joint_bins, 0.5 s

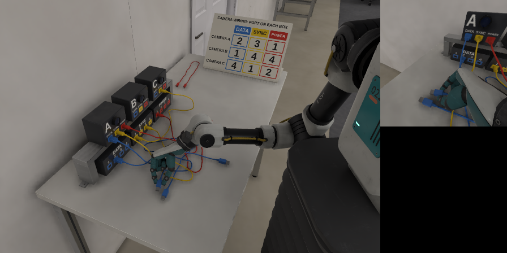R joints -5 19 102 32 -49 30, 473 -260 24, 17 52 -83, 95 -32 0, 3, tips 14 33 125, 17 58 126, 6 45 62, -10 43 56, -22 41 51. Torso joints 452. Base. Camera 398 350 722, -3 -79 -62, -100 3 1

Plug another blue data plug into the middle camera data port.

130 129 127 129 127 128 0 127 128 128 128 128 128 128 128 128 128 128 128 128 128 128 128 128 128 128
